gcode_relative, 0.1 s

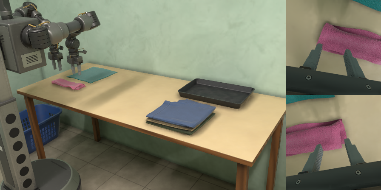R 453 -12 112, 0 0 -100, 7 -100 0, 48. L 442 195 113, 0 0 -100, 7 -100 0, 48. Base. Camera -819 -1708 797, 70 60 -39, 63 -77 -6

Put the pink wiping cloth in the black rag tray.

T1 G91 G1 X-0.9 Y0.3 Z-8.5 A0.2 B0.2 C0.0 S51.2
T2 G91 G1 X-1.4 Y-0.4 Z-8.9 A0.0 B0.0 C0.0 S51.2
